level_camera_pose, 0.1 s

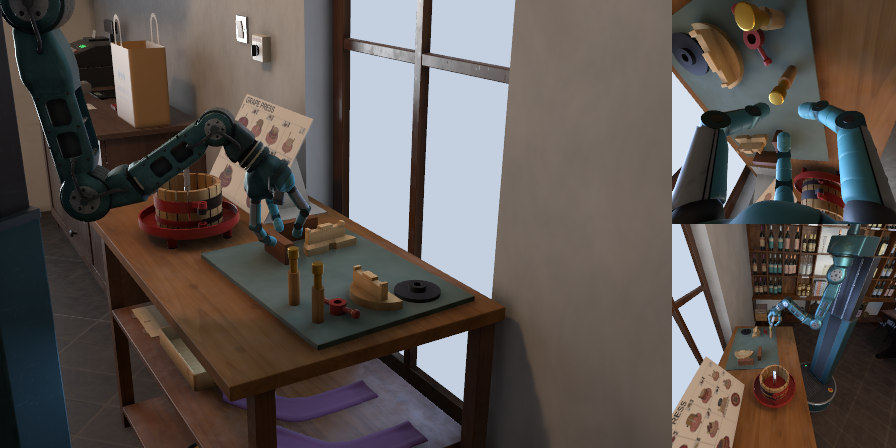R -104 514 1373, 19 96 19, -96 14 25, 40, tips 0 -28 153, 25 14 152, -24 14 153. Base. Camera 678, 0 34 94, 100 0 0
R474628593519596519404514525040t500500500i500500500m500500500 B500500500

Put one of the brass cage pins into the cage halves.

R477629590520596518405515528040t500500499
